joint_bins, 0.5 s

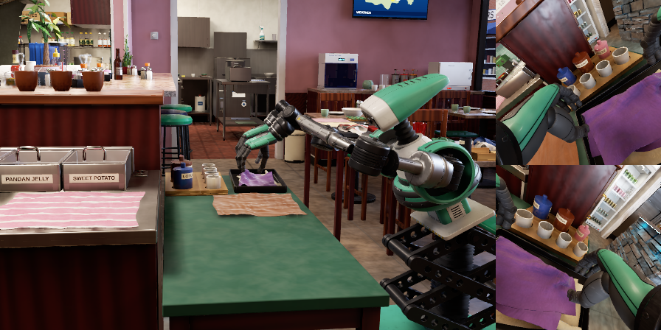R joints 120 53 -68 103 64 -82 54, 679 -203 76, 14 8 -99, 99 -11 14, 39, tips 16 19 124, 21 74 125, 4 73 125, -12 74 121, -28 77 110. L joints 131 23 -82 86 65 -76 61, 699 -13 77, 14 -9 -99, -98 9 -15, 40, tips 15 -20 124, 21 -74 125, 4 -74 125, -13 -74 121, -28 -76 109. Torso joints 29. Base. Camera 963 1824 432, -13 -97 -18, -99 13 2

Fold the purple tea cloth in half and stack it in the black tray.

130 132 132 133 129 128 124 106 128 128 128 128 128 128 128 128 128 128 128 128 128 128 128 131 130 131 135 125 124 134 106 128 128 128 128 128 128 128 128 128 128 128 128 128 128 128 128 128 128 128
